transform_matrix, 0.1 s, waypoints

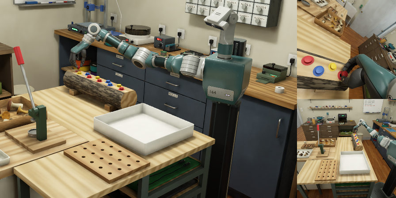R 136 -830 155, -2 1 -100, 84 -54 -2, 14, tips 15 33 124, 24 62 125, 6 63 125, -10 42 59, -21 40 54. Base. Camera 1965 556 800, -84 -42 -34, -47 88 6
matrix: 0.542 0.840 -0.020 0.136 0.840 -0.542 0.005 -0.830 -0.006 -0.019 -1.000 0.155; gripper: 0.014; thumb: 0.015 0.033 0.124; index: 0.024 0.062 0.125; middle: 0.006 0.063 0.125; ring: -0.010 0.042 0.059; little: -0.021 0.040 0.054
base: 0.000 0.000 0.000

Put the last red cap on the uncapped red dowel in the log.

matrix: 0.542 0.840 -0.019 0.136 0.840 -0.542 0.006 -0.829 -0.006 -0.019 -1.000 0.150; gripper: 0.000; thumb: 0.015 0.038 0.123; index: 0.024 0.060 0.125; middle: 0.006 0.059 0.124
base: 0.000 0.000 -0.001
